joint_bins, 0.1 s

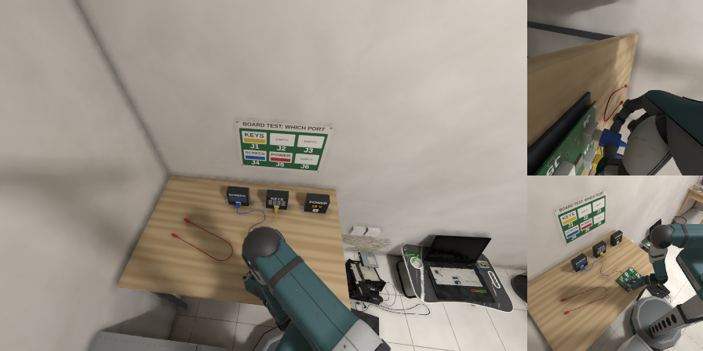R joints -76 86 120 -91 -67, 187 401 55, 69 47 -55, -55 84 3, 8, tips 19 31 107, 23 61 109, 7 45 62. Torso joints 897. Base. Head 38 51. Camera 0 220 993, 50 39 -77, 61 -79 0

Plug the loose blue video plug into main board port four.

128 128 128 128 128 0 128 128 128 128 128 128 128 128 128 128 128 128 128 128 128
